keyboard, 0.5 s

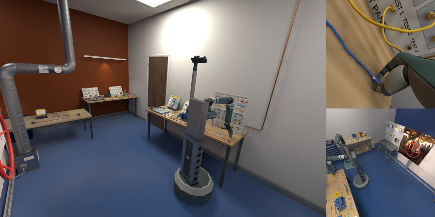R 1055 915 1812, 20 95 -23, 72 2 69, 5, tips 15 32 124, 15 62 126, 6 43 74. Base. Camera 1711, 2 28 96, 100 -5 0

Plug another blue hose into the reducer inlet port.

> x5 thumb 1 14 -4 index 2 -15 -5 middle 0 0 -2
